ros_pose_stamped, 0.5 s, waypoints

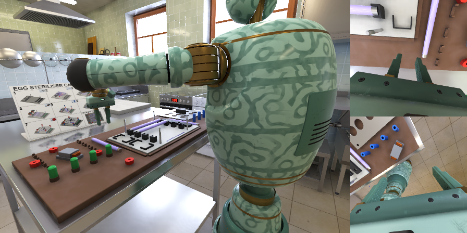R 396 -262 241, 0 0 -100, 0 -100 0, 110. L 516 425 100, 0 0 -100, -17 98 0, 34. Base. Camera -312 565 323, 81 -52 -26, -55 -84 -3
right_pose: {position: {x: 0.3962, y: -0.2616, z: 0.2410}, orientation: {x: -1.000, y: 0.000, z: 0.000, w: 0.000}}
right_gripper: {position: 0.1100}
left_pose: {position: {x: 0.5165, y: 0.4253, z: 0.1003}, orientation: {x: 0.087, y: -0.996, z: -0.001, w: 0.000}}
left_gripper: {position: 0.0335}
base: {forward: 0.0000, left: 0.0000, turn_left: 0.000}

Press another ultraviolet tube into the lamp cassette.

right_pose: {position: {x: 0.3965, y: -0.2612, z: 0.2408}, orientation: {x: -1.000, y: 0.000, z: 0.000, w: 0.000}}
left_pose: {position: {x: 0.5171, y: 0.4255, z: 0.1000}, orientation: {x: 0.087, y: -0.996, z: 0.000, w: 0.000}}
base: {forward: -0.0112, left: -0.0158, turn_left: 0.042}
